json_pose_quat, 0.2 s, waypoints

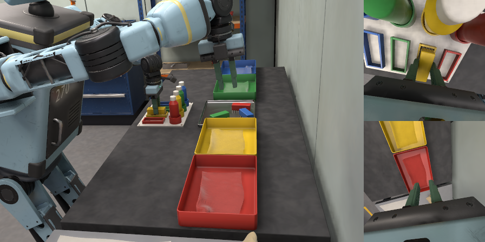R 604 -116 319, 13 -1 -99, 99 -4 13, 24. L 275 415 40, 0 1 -100, -4 -100 -1, 29. Base. Camera 632 -1043 618, -16 91 -39, 99 13 -8
{"right": {"position": [0.604, -0.116, 0.319], "rotation": [0.049, 0.719, 0.692, 0.044], "gripper": 0.024}, "left": {"position": [0.275, 0.415, 0.040], "rotation": [0.005, -1.000, 0.022, 0.002], "gripper": 0.029}, "base": [0.000, 0.000, 0.000]}

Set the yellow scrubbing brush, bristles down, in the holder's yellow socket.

{"left": {"position": [0.274, 0.415, 0.040], "gripper": 0.044}}
